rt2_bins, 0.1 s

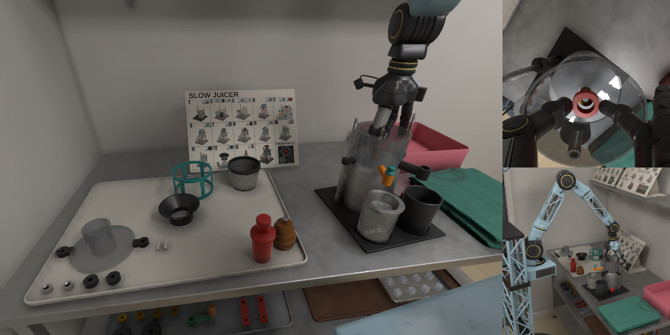R 597 -190 218, 3 -2 -100, 52 -85 3, 36, tips 0 -31 176, 30 104 173, 0 28 178, -30 96 176. Camera 83 333 500, 83 -24 -51, -28 -96 1

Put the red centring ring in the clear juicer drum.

0 128 128 128 128 128 128 195 128 126 128 128 128 128 128 131 129 128 128 128
